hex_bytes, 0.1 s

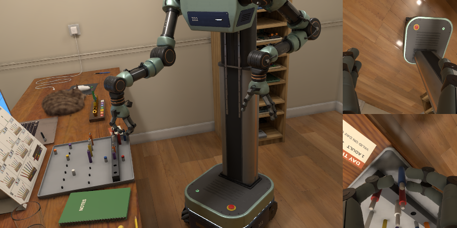R -275 640 1289, 1 100 1, 87 0 -49, 16, tips 0 -17 130, 12 16 130, -12 16 131. L 324 589 1288, 0 100 0, -71 0 70, 126, tips 0 75 145, 12 -74 147, -12 -74 147. Base. Camera 1429, -4 40 92, 100 9 0

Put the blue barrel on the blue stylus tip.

8017FF807800800800DEB800800800800800800800800800800800800800800800000800800800800800800800800800800800800
